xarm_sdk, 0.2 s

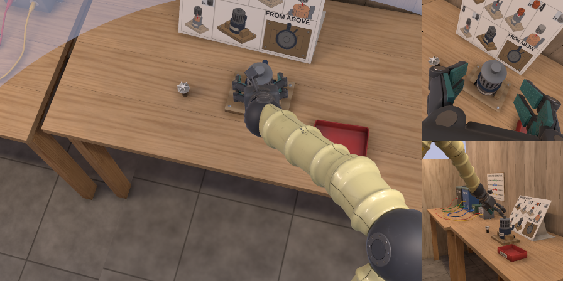R 733 214 208, 60 39 -70, 55 -84 0, 94. Camera 148 -124 1507, 28 26 -92, 52 -85 -8
arm.set_servo_cartesian([733.2, 214.3, 207.6, -180.0, -45.9, 33.2])
arm.set_gripper_position(713)

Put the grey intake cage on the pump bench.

arm.set_servo_cartesian([733.0, 214.7, 208.3, -179.6, -46.3, 33.0])
